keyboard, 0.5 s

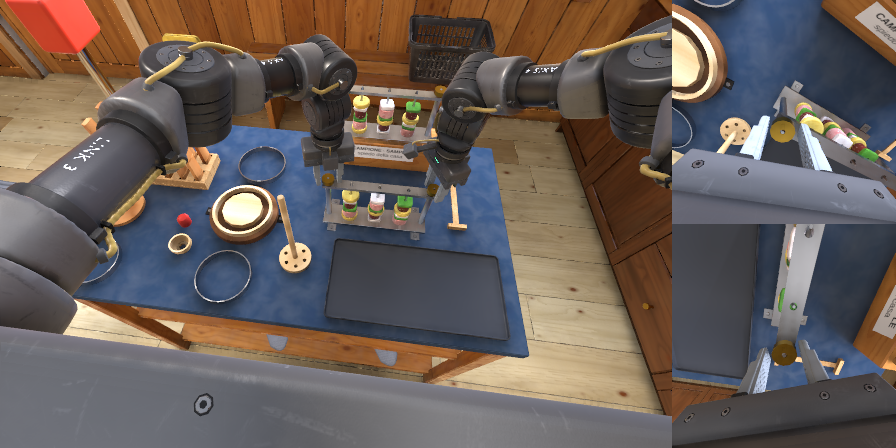R 235 599 471, 0 100 0, -28 0 96, 40. L -18 598 505, 0 100 0, 99 0 17, 40. Base. Head 7 58. Camera 756, 0 85 53, 100 0 0

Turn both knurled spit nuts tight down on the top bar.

R> q2 x24 L> f1 q2 x24
